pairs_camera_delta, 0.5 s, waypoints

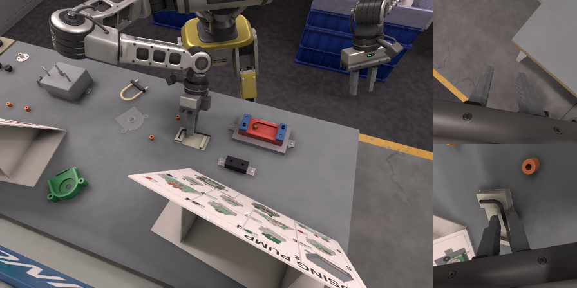R -74 -44 782, -13 85 51, 27 -47 84, 14. L 419 -161 745, 22 77 59, -97 22 8, 34. Base. Camera 673, -2 -50 -86

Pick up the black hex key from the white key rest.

R: position x=+0 y=+0 z=+0 rotation rx=+0.1 ry=+0.5 rz=+0.4 grip=-14 | L: position x=+0 y=+0 z=+0 | base forward=+0 left=+0 turn_left=+0.0
